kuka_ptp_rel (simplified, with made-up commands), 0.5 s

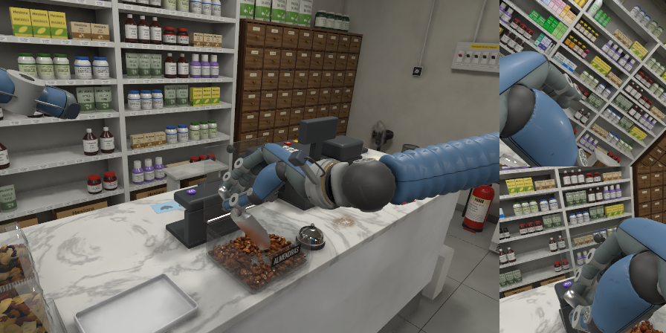R joints 87 61 78 118 7 58 -42, 803 -296 208, 63 40 -67, 73 -60 33, 14, tips 26 54 198, 41 95 199, 11 93 199, -19 69 90. L joints 135 51 44 128 -4 40 12, 714 101 480, 45 -86 -25, -89 -41 -20, 154, tips 26 17 196, 37 -167 199, 7 -168 200, -22 -169 194. Torso joints 253. Camera 282 133 523, 69 -63 -34, -66 -75 7

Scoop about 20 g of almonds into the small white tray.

R: PTP_REL {A1 -0.24, A2 0.05, A3 0.02, A4 0.10, A5 -0.61, A6 0.01, A7 0.64}
R: GRIP(0.0)
